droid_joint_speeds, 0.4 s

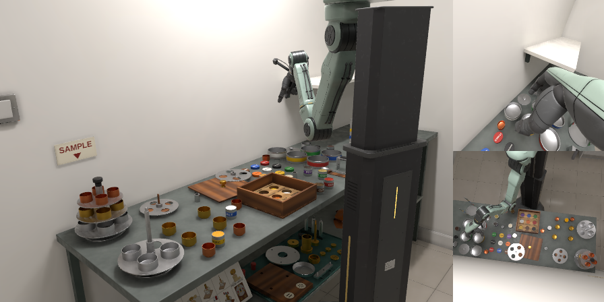R joints 12 21 129 -11 -104 44, 628 -125 364, 37 21 -91, 57 -82 5, 51, tips 19 8 149, 19 104 150, 8 52 89, -14 48 79. Torso joints 757. Camera -950 967 657, 86 -42 -28, -44 -89 -4

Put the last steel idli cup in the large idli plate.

[0.00, -0.02, 0.00, 0.00, 0.02, 0.00, 0.55, 0.000, 0.000, 0.000, 0.000, 0.000, 0.000, 0.000, 0.000, 0.000, 0.000, 0.000, 0.000, -0.092]
